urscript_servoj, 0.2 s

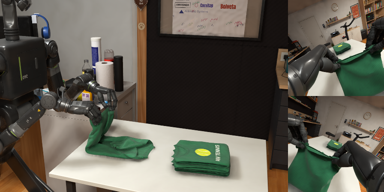R joints 4 8 -25 131 1 -61 27, 432 -33 971, 43 39 -81, 86 8 50, 0, tips 14 38 126, 20 52 126, 4 53 126, -13 47 121, -28 48 109. L joints 0 13 -15 135 7 -60 26, 432 107 970, 46 -35 -81, -87 1 -50, 1, tips 15 -35 125, 21 -51 126, 3 -51 126, -13 -47 122, -28 -49 109. Torso joints 336. Base. Camera 1052 -1231 1531, -30 90 -32, 95 32 0
servoj([0.0763, 0.1366, -0.4435, 2.2853, 0.0091, -1.0700, 0.4759]) # right
rq_move(255) # right
set_thumb([0.014, 0.038, 0.126]) # right
set_index([0.020, 0.052, 0.126]) # right
set_middle([0.004, 0.053, 0.126]) # right
set_ring([-0.013, 0.047, 0.121]) # right
set_little([-0.028, 0.048, 0.109]) # right
servoj([-0.0012, 0.2329, -0.2659, 2.3523, 0.1181, -1.0512, 0.4621]) # left
rq_move(253) # left
set_thumb([0.015, -0.035, 0.125]) # left
set_index([0.021, -0.051, 0.126]) # left
set_middle([0.003, -0.051, 0.126]) # left
set_ring([-0.013, -0.047, 0.122]) # left
set_little([-0.028, -0.049, 0.109]) # left
set_torso([0.336])
set_base([0.000, 0.000, 0.0000])

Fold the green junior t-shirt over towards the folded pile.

servoj([0.0737, 0.1372, -0.4443, 2.2893, 0.0081, -1.0714, 0.4761]) # right
set_thumb([0.019, 0.075, 0.108]) # right
set_index([0.019, 0.032, 0.117]) # right
set_middle([0.005, 0.043, 0.121]) # right
set_ring([-0.013, 0.048, 0.122]) # right
servoj([-0.0038, 0.2333, -0.2660, 2.3564, 0.1170, -1.0528, 0.4625]) # left
rq_move(255) # left
set_thumb([0.019, -0.071, 0.108]) # left
set_index([0.019, -0.031, 0.117]) # left
set_middle([0.005, -0.042, 0.121]) # left
set_ring([-0.013, -0.047, 0.121]) # left
set_base([0.046, 0.000, 0.0000])
